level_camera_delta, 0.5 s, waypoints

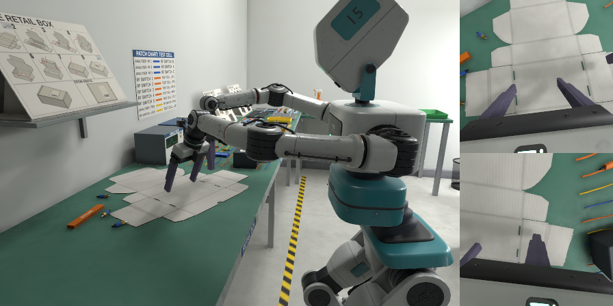R -81 409 1283, 1 100 -1, 63 0 78, 0. L -177 405 1089, -31 91 26, 63 -1 78, 110. Base. Camera 461, 0 26 96, 100 1 0

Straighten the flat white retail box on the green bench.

R500518500500500501500 L500518500499499501500 B500500500
